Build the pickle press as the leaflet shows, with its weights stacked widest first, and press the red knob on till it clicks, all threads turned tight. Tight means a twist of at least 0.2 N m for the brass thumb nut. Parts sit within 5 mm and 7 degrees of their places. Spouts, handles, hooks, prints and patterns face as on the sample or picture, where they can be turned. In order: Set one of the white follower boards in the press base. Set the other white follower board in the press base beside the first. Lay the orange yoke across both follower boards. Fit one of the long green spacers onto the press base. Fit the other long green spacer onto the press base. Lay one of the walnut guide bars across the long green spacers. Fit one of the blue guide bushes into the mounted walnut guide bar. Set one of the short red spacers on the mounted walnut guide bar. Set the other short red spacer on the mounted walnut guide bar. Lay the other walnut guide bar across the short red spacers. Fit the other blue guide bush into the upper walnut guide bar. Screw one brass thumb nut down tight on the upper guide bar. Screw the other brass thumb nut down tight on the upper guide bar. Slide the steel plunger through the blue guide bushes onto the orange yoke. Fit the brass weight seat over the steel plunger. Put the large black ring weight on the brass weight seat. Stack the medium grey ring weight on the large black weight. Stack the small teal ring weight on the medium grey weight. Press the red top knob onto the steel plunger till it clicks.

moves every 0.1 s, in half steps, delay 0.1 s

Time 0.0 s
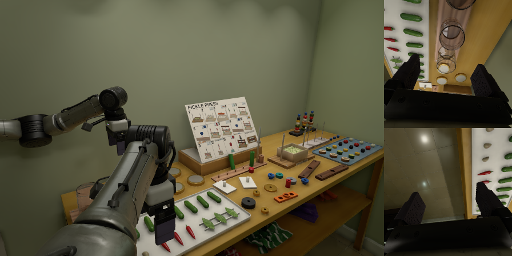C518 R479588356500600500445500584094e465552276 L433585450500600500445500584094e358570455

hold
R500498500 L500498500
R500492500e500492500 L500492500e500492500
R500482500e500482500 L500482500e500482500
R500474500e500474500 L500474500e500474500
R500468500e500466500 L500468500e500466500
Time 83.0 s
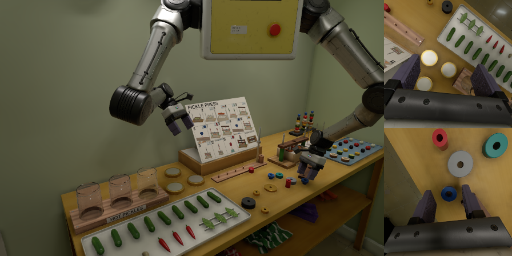C518 R629640497468594489467500594049e657536450 L491581491552579468450498414094e454539425

R493518498
R498510499
hold
hold
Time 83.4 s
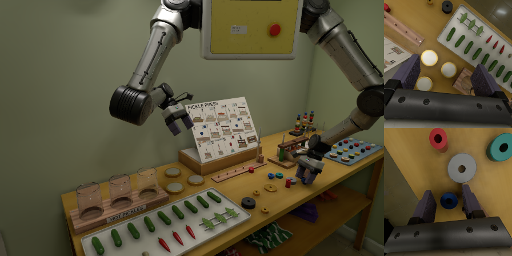C518 R628643497468594489467500594049e655538450 L491581491552579468450498414094e454539425

R498500501500502500460
R500500500500502500460
R499500498500500500460
R500500500500500500460
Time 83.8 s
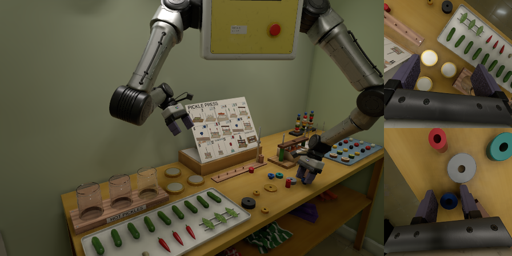C518 R628643497468594489467500594034e655538450 L491581491552579468450498414094e454539425

R500500500500500500466
hold
R500496500
R501482502e517488501
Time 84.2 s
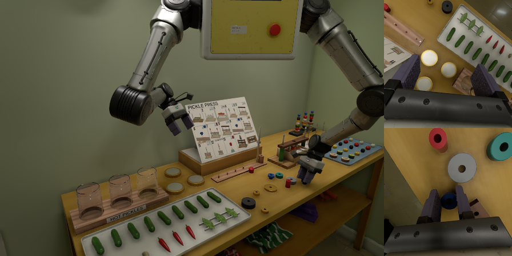C518 R628643497468594489467500595029e655538450 L491581491552579468450498414094e454539425

R503468510500498500500e523482501
R509452531500490500500
R512442553500484500500
R515440571498482501500
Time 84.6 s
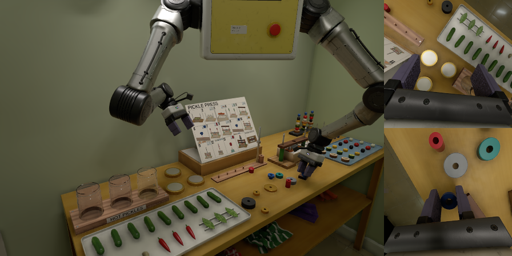C518 R629633503469594487461500592029e662534453 L491581491552579468450498414094e454539425

R518442580499480502500
R519444586501480502500
R518448589500482500500
R518454590500482500500
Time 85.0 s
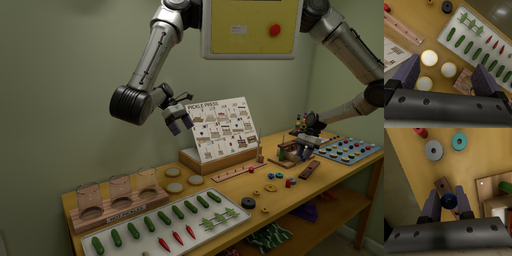C518 R633621522471594482448500585029e669532466 L491581491552579468450498414094e454539425

R519458592500482500500
R522460594500484500500
R520464596500486500500
R520466596500486500500
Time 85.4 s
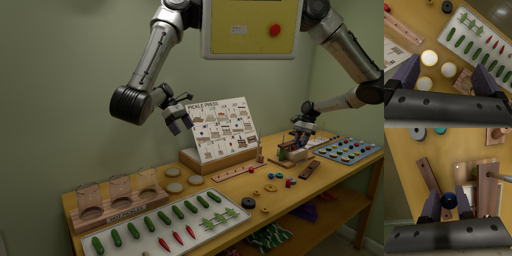C518 R638612542473594478438500578029e670533482 L491581491552579468450498414094e454539425

R522470596500484500500
R520482588502480499500
R517496578502478499500
R512512555499484498500
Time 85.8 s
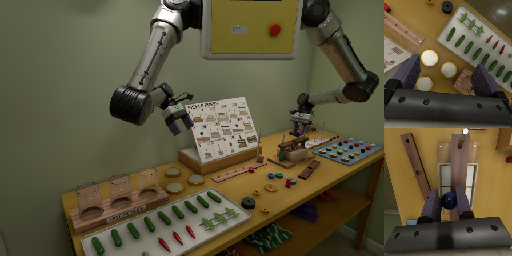C518 R642608562476594475427500568029e667535498 L491581491552579468450498414094e454539425

R506520536500492500500
R503516516500496500500
hold
R502500499
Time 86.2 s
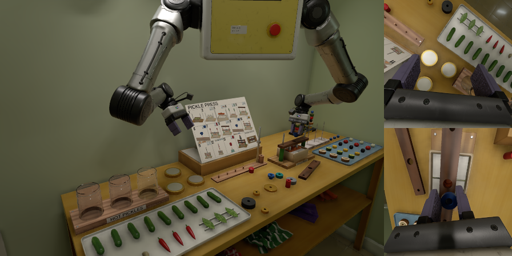C518 R643611567477594474424500565029e664537504 L491581491552579468450498414094e454539425

hold
hold
hold
R490504488
R481510478
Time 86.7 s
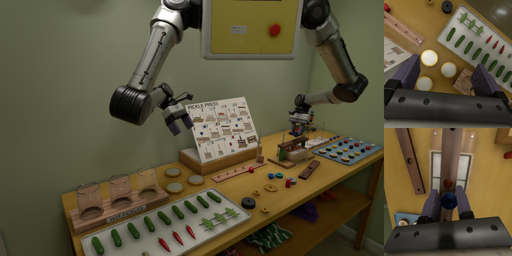C518 R643611567477594474424500565029e664537503 L491581491552579468450498414094e454539425

R481514477
R487514483
R493514492
R497514497
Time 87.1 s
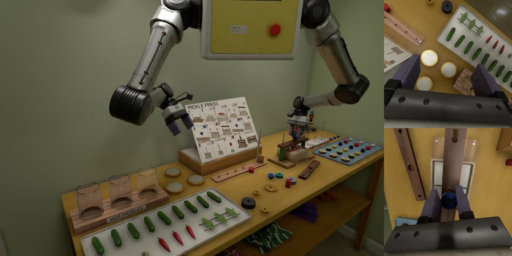C518 R639614562477594474424500565029e664538501 L491581491552579468450498414094e454539425

R498512499
R500512500
hold
hold
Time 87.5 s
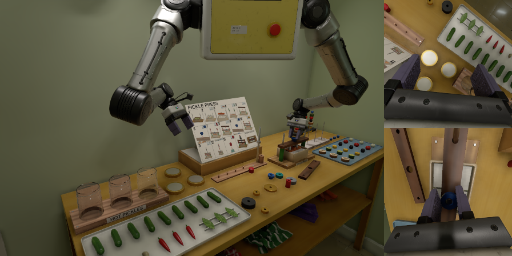C518 R639616562477594474424500565029e662539501 L491581491552579468450498414094e454539425

hold
R500508500
R499514498
R499516496
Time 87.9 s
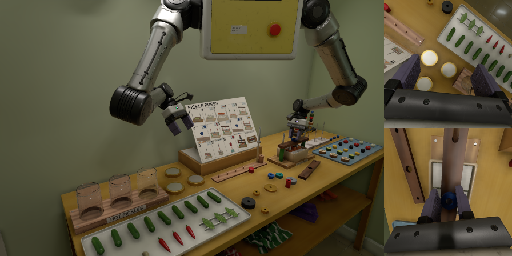C518 R639618562477594474424500565029e662539501 L491581491552579468450498414094e454539425

R496516495
R495516491
R495520489
R495522489
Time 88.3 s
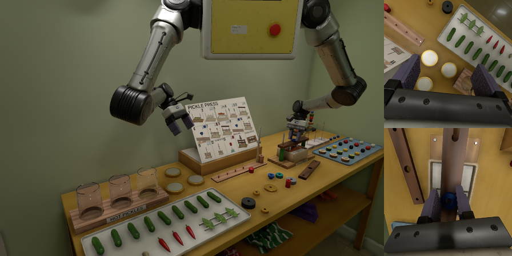C518 R639618562478594475424500566029e662540501 L492581491552579468450498414094e454539425

R495520489
R495516491
R496510495
R497504497
R500500500
R500498500
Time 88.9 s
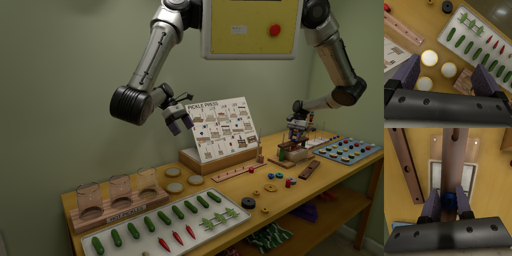C518 R639618562478594474424500565029e662540501 L491581491552579468450498414094e454539425

hold
hold
hold
R500500500500500500512
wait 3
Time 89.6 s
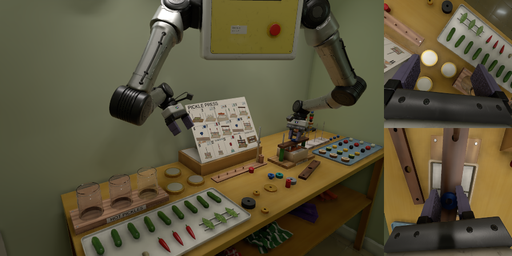C518 R639618562477594474424500565029e662540501 L491581491552579468450498414094e454539425

hold
hold
R499492502500500500490
R497476503500502500500
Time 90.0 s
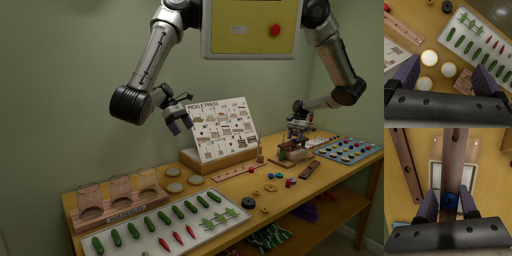C518 R639618562477594474424500565041e662539501 L491581491552579468450498414094e454539425

R490468507498510501500
R483476513497524503500
R468488524497534505500
R453496533497534505500
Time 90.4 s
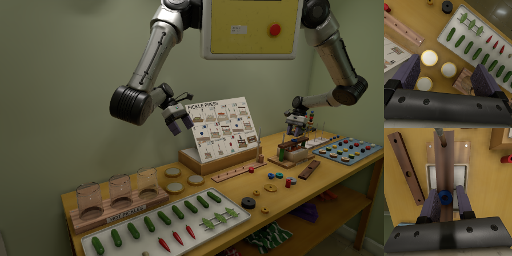C518 R635612565472593476436500577031e661540501 L491581491552579468450498414094e454539425

R449500538497534505500
R456504536497534505500
R463508530497536505500
R464514527497536505500
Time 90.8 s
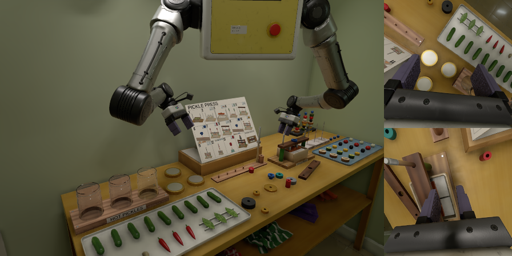C518 R625613573463591483458500591031e654545504 L491581491552579468450498414094e454539425

R464522527497536505500
R465528529500536506500
R465534529500536506500
R465540529500536506500
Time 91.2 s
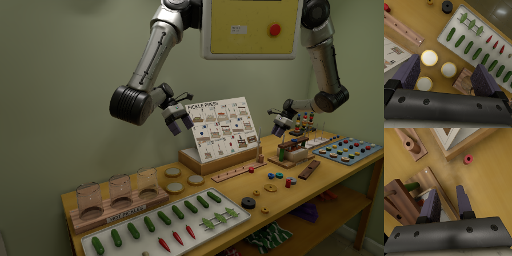C518 R618618578456589492481500598031e648548506 L491581491552579468450498414094e454539425

R465546529500534506500
R463554530499534504500
R468550526501532504500
R475538520501526504500
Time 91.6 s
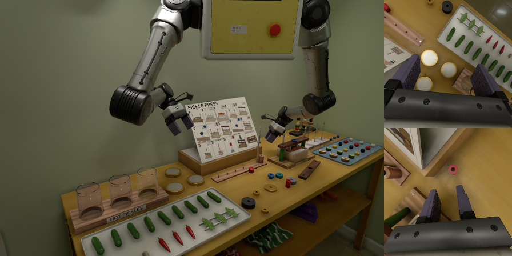C518 R609630586451587505510500599031e634553510 L491581491552579468450498414094e454539425

R486524510501518502500
R495510506
R500502500502502499500
hold
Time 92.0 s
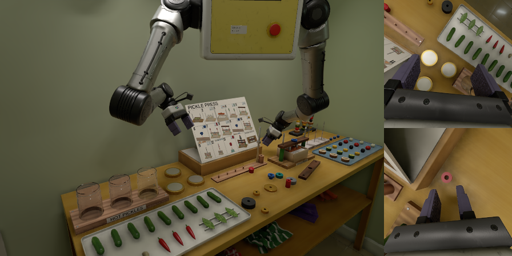C518 R608633587451587509519500598031e631554511 L491581491552579468450498414094e454539425

hold
R492516500
R482532503
R474542504498500501500
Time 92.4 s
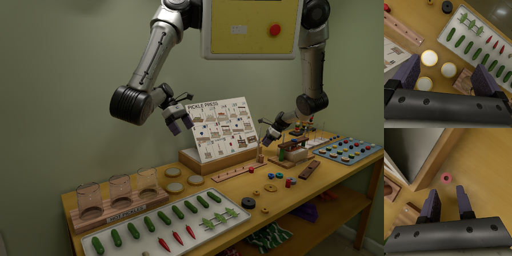C518 R606637587451586509519500598031e629554513 L491581491552579468450498414094e454539425

R476542505
R482534503
R486522502
R494512502
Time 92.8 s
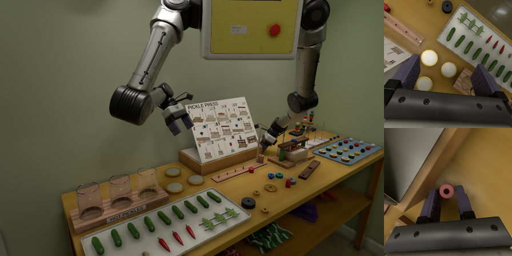C518 R601644588451586509519501598031e622553520 L491581491552579468450498414094e454539425

hold
hold
R500500500500500500469
R500500500
hold
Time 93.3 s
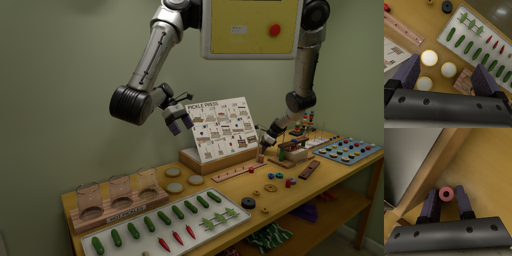C518 R601645588451587509519501598031e622553520 L491581491552579468450498414094e454539425

hold
hold
hold
R500496500
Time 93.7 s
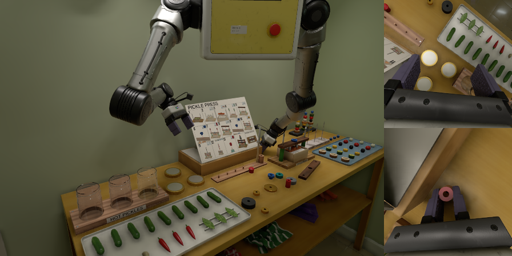C518 R601645588451587509519501598020e622553520 L491581491552579468450498414094e454539425

R502482501
R510466499500496500500
R534450494500488500500
R557436494500482500500
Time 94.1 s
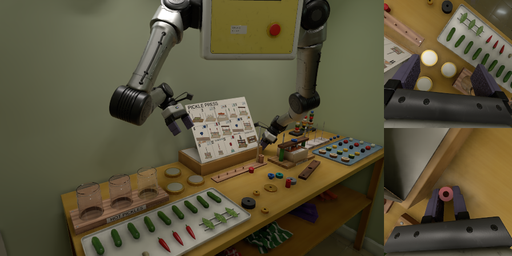C518 R604638588451587507515500599020e627554515 L491581491552579468450498414094e454539425

R571428494500476500500
R575426494501474502500e574476489
R579426493501474502500
R581426493500472500500
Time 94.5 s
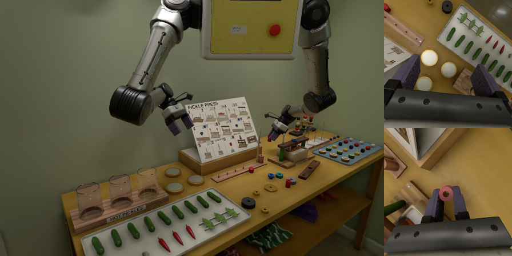C518 R621621586450587498496500600020e643549512 L491581491552579468450498414094e454539425

R581428493498470501500
R581430493498470501500
R584430494500470500500
R585434491500470500500
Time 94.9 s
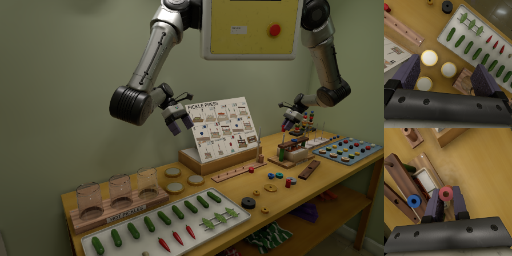C518 R639606584452587487474500596020e656541513 L491581491552579468450498414094e454539425

R588438493500474500500
R589442492500476500500
R585460491498472501500
R575482492498470501500
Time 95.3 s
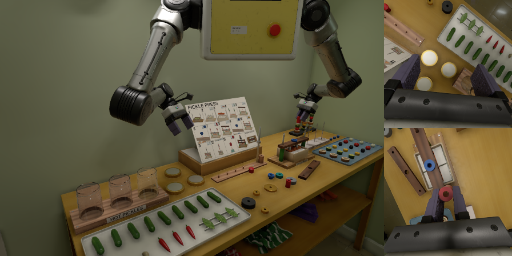C518 R658594583455586477454500589020e665532516 L492581491553579468450498414094e454539425

R555504496500476500500
R536518496499486498500
R516516497
hold
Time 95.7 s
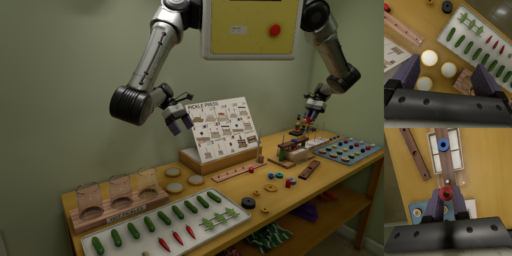C518 R667596582458586472444500583020e665529520 L491581491552579468450498414094e454539425

hold
hold
R489506493
R480512487
R480514487
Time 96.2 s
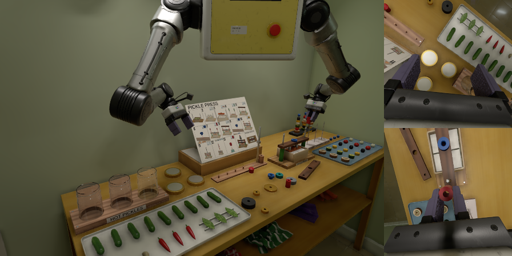C518 R666596581459587472444500583020e665530519 L491581491552579468450498414094e454539425

R487514491
R494514495
R498514499
R500512500
